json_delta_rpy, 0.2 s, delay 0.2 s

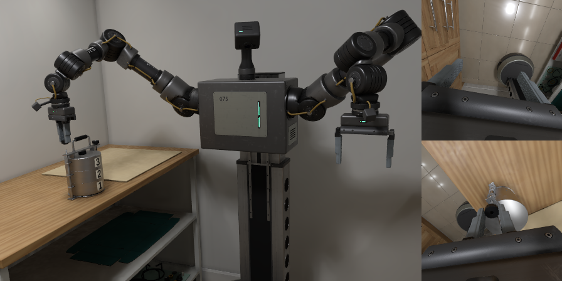R 463 -565 1085, 0 1 -100, -23 -97 -1, 27. L 451 475 1082, 0 0 -100, 0 -100 0, 110. Base. Camera 1528 587 1368, -87 -45 -21, -45 89 -4

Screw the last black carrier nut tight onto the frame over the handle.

{"right": {"position": {"x": -0.1, "y": 0.0, "z": -9.8}, "grip": 0.10}}
